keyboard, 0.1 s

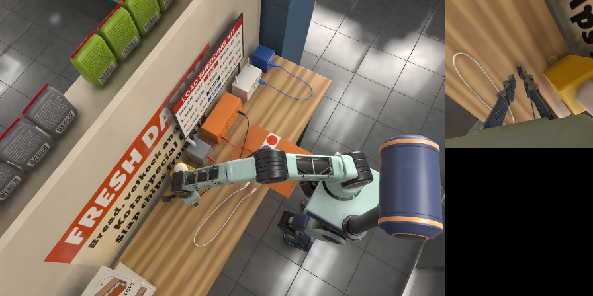R -222 1396 305, 1 100 0, -59 0 81, 21. Base. Camera 1451, -6 93 36, 100 7 0

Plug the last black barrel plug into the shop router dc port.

> x1
